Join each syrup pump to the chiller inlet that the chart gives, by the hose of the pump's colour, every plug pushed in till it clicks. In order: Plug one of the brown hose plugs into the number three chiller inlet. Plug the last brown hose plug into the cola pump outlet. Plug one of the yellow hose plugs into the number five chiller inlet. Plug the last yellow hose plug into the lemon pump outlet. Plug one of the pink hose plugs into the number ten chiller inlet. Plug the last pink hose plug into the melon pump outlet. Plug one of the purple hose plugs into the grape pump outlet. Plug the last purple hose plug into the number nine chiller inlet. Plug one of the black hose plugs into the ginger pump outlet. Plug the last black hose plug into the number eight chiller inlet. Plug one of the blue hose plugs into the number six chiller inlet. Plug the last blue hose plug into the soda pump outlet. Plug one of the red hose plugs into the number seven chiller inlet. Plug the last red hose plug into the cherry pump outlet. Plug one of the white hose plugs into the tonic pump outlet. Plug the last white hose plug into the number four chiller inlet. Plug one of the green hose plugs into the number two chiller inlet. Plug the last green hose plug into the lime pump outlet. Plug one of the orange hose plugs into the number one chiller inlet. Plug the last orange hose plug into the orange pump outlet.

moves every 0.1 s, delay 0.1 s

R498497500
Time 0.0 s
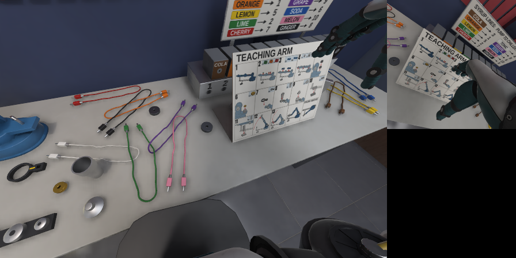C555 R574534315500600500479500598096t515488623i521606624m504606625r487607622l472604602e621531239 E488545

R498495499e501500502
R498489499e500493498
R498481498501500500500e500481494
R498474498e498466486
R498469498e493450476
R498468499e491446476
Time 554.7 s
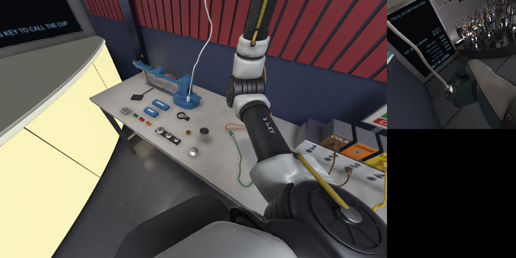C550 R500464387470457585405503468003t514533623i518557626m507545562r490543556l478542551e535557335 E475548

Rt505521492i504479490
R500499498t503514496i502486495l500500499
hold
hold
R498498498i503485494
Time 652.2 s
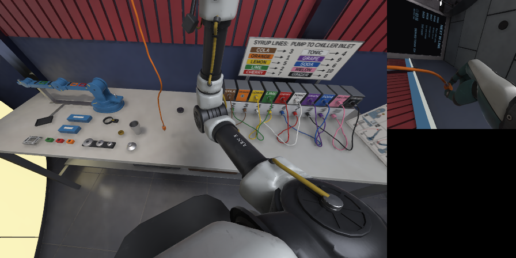C550 R463492366434508575437440451002t516535624i516559625m507545563r490543556l478542551e512577327 E475548

R494533506496499492500
R499527504498500493500
R503523503499501494500
R506520502499501494500t504533484
R508519502500502493500
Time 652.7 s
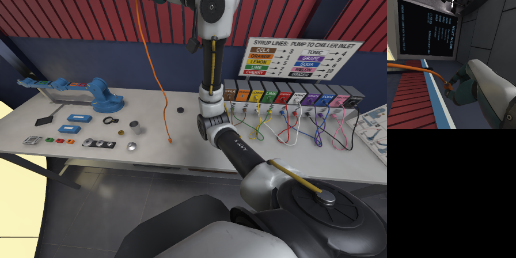C550 R462508370435520574430446453002t516535624i516559625m507545563r490543556l478542551e515585326 E475548

R509518503501503493500
R511517503501504493500
R512516503501504493500
R514516504501505492500
R520519506502506491500
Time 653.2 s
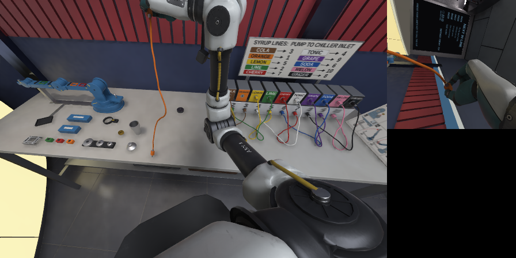C550 R468518372442526577422455457002t515536624i516559625m507545563r490543556l478542551e522589325 E475548

R526523509502508489500
R533528511502510486500
R537532513501512484500
R539536514499512483500
R538539514498511482500
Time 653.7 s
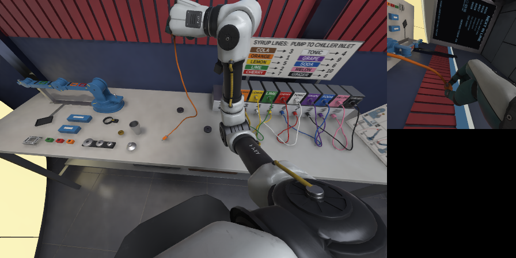C550 R485533379463535586408475470002t515536624i516559625m507545563r490543556l478542551e536593324 E475548

R536540514497510483500
R534541513495509484500
R533543513494509485500
R533544513493508485500
R532546512492508486500
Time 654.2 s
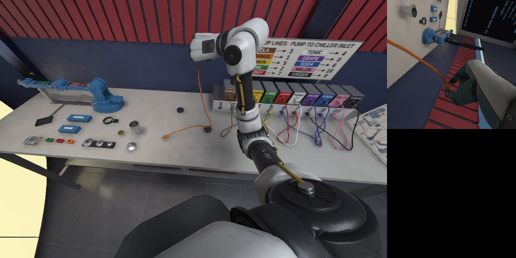C550 R502553385486547587401498485002t515536624i516559625m507545563r490543556l478542551e552598320 E475548

R531547512491507487500
R528548510490506489500
R526549510490505490500
R523551509490505492500
R521552509490504493500
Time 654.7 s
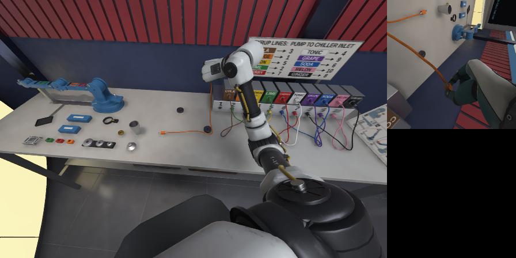C550 R519581392508562578402519495002t515536624i516559625m507545563r490543556l478542551e563602313 E475548

R520552508489504494500
R520553507490504495500
R520553506491505496500
R520553506492504497500
R520553507493504498500
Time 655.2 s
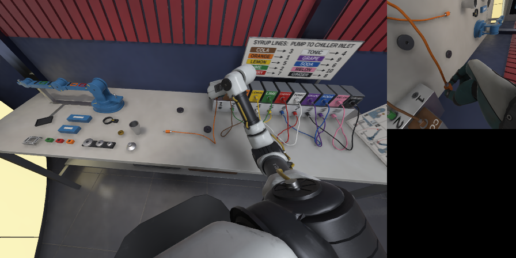C550 R529606396518572567404526498002t515536624i516559625m507545563r490543556l478542551e567607306 E475548

R520554508494505498500
R520554510496505500500
R518550512499505501500
R514538513501504501500
R508524511503503501500
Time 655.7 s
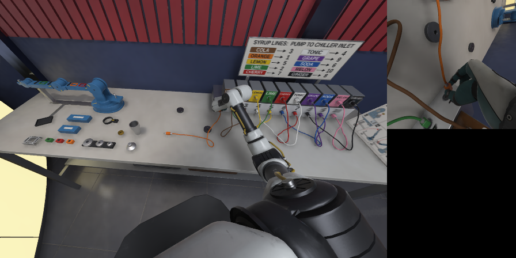C550 R541637401525578558404527504002t515536624i516559625m507545563r490543556l478542551e567612301 E475548

R503510507503502501500
hold
hold
hold
hold
hold
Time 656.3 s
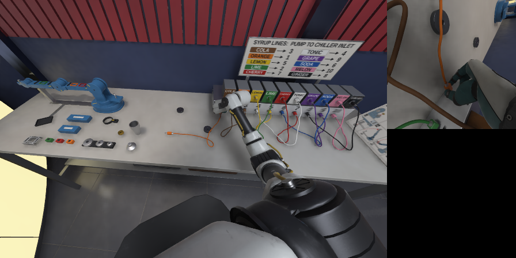C550 R542641404525577559404526507002t515536624i516559625m507545563r490543556l478542551e566613300 E475548

R500497500
hold
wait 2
R500498501502499500500
R500498503503498500500
R500498505
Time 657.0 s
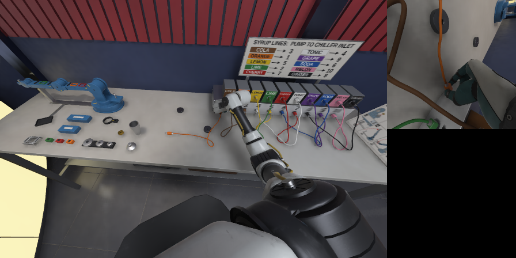C550 R543641405525576560404526507002t515536624i516559625m507545563r490543556l478542551e566613301 E475548

R500498506
R500498506
R500498505
R500498504
R500498503
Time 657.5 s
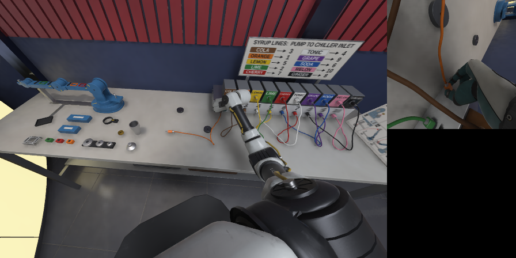C550 R543641408524575561404526506002t515536624i516559625m507545563r490543556l478542551e564612303 E475548

R500497503
R500498502
hold
R500498501501500500500
hold
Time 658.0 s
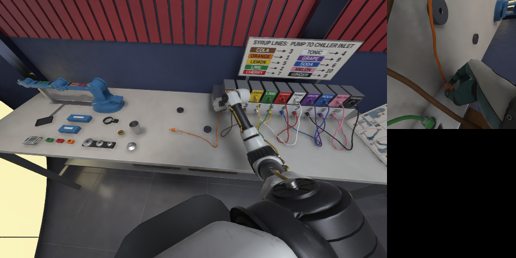C550 R543641410524575561404526506002t515536624i516559625m507545563r490543556l478542551e563611304 E475548

hold
R500498502500497500500t504534483i507466481
R501498504499495500500
R502497505499494500500
R502497506499493500500
